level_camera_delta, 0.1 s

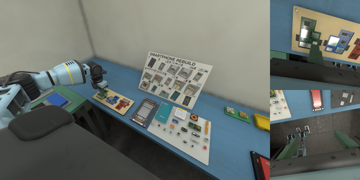R 458 237 -45, 0 100 0, 88 0 -48, 110. L -239 506 506, 0 100 0, 85 0 -53, 0. Base. Head 29 43. Camera 1378, 0 68 73, 100 0 0

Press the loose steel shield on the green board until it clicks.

R500500500 L497519495500500500501 B500500500
